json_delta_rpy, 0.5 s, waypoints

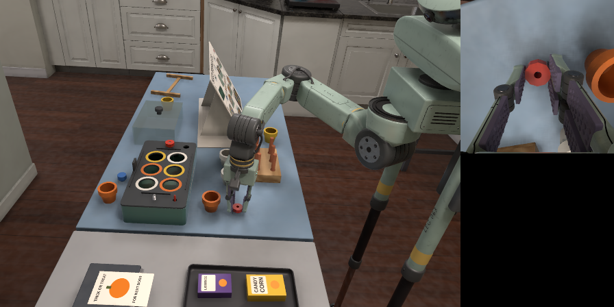R 591 22 32, 0 0 -100, 97 -23 0, 27. Base. Camera 636 782 710, -1 -83 -55, -100 -2 5

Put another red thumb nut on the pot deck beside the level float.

{"arm": {"position": {"x": 13.2, "y": 4.3, "z": 77.6}, "rotation": {"roll": 0.2, "pitch": -0.3, "yaw": 42.2}, "grip": 0.17}}
